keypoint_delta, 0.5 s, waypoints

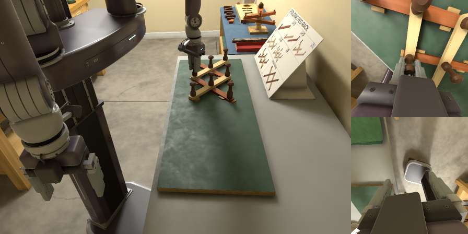R -230 405 302, 0 100 0, -100 0 -4, 94. L 54 547 1070, 0 100 0, 64 0 -77, 26. Base. Camera 633, -4 61 79, 100 7 0

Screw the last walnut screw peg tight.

R500500500 L501501501462500516536499484
